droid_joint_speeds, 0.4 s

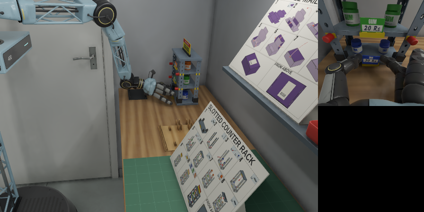R joints -27 87 13 75 35 -66 68, 883 408 851, 96 -2 -27, -3 -100 -1, 48, tips 0 -37 176, 30 117 164, 0 34 178, -30 120 161. Torso joints 716. Base. Camera 568 -1069 1509, 15 88 -45, 99 -15 3

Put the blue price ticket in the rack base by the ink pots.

[0.01, 0.04, 0.00, -0.07, -0.01, 0.03, -0.01, 0.71, 0.000, 0.000, 0.000, 0.000, 0.000, 0.000, 0.000, 0.000, 0.000, 0.000, 0.000, 0.000, 0.000, 0.000, 0.000, 0.000]
